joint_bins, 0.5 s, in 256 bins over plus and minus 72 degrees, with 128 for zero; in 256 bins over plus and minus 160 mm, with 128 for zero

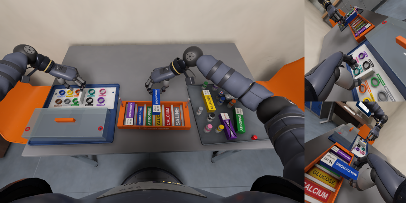R joints 53 29 -61 86 92 -65 -48, 509 -23 847, -5 14 -99, 0 99 14, 29, tips 15 25 124, 24 69 126, 7 69 126, -10 43 56, -22 42 51. L joints 53 51 -53 60 105 -83 -90, 549 370 822, 0 0 -100, -3 100 0, 34, tips 15 -23 124, 24 -71 125, 7 -71 125, -10 -40 66, -21 -39 59. Torso joints 679. Base. Head -1 58. Camera 120 0 1377, 53 -1 -85, -1 -100 0

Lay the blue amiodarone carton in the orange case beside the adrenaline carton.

123 116 121 126 120 141 137 38 128 128 128 128 128 128 128 128 128 128 128 128 128 128 128 128 128 128 128 128 128 128 89 128 128 128 128 128 128 128 128 128 128 128 128 128 128 128 128 128 128 128 128 128
